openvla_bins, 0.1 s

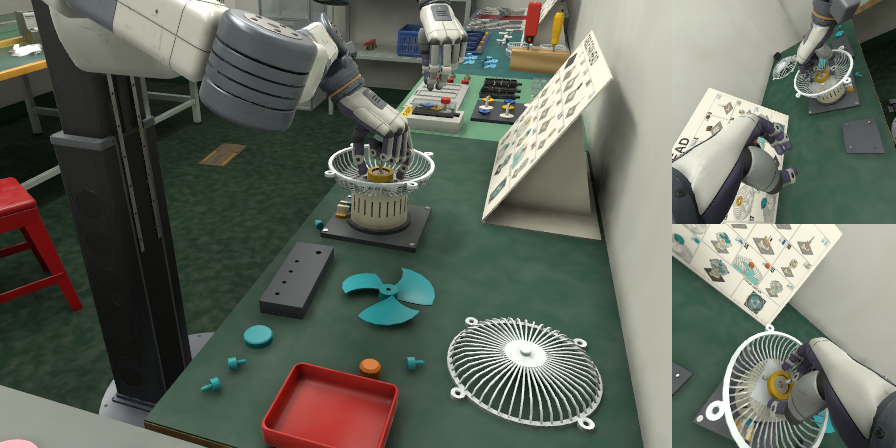R 76 -90 911, 0 88 47, 95 15 -27, 31, tips 15 15 124, 15 78 125, 6 44 74, -10 40 66, -22 39 59. L 186 -280 1074, 0 88 47, -19 -46 86, 24, tips 15 -27 124, 24 -66 126, 7 -67 125, -10 -41 66, -21 -39 60. Base. Camera 459, 0 -88 -48

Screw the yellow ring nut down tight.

128 129 128 128 94 109 82 128 128 128 128 128 128 128 128 128 128 128 128 128 128 128 128 128 128 128 128 128 65 128 128 128 128 128 128 128 128 128 128 128 128 128 128 128 128 128 128
